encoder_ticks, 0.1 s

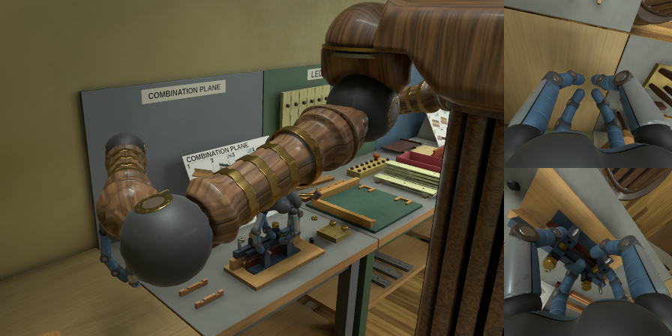R joints 12 73 -103 111 70 -85 5, 460 119 88, -1 -1 -100, -12 99 0, 111, tips 0 -63 179, 19 0 167, 1 67 179, -19 0 167. L joints 107 79 -99 126 76 -89 82, 398 573 170, 0 0 -100, -47 -88 0, 25, tips 0 22 179, 23 0 179, 0 -23 179, -22 0 179. Torso joints 395. Base. Camera -450 874 728, 76 -55 -33, -58 -81 1
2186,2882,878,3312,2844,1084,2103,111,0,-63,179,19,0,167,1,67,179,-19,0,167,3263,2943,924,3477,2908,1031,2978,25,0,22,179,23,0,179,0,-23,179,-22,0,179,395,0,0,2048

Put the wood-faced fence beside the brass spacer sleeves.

2188,2882,878,3312,2843,1087,2098,112,0,-63,179,21,0,167,1,68,179,-21,0,167,3263,2943,923,3477,2908,1031,2977,25,0,22,179,23,0,179,0,-22,179,-22,0,179,395,0,0,2048
